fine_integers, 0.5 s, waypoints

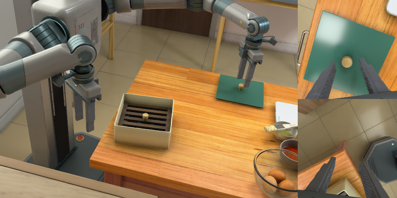R 386 -447 161, 0 0 -100, -89 46 1, 56. L 777 223 63, 0 0 -100, 60 -80 0, 56. Base. Camera 886 -1200 917, -29 75 -59, 91 40 7
38610,-44719,16081,16251,-26856,-71,5587,77650,22268,6309,29793,9958,-23,5601,0,0,0

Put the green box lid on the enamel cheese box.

38599,-44718,16082,16242,-26851,-54,5587,77609,22318,2530,29791,9958,-20,5601,-5,-2,0
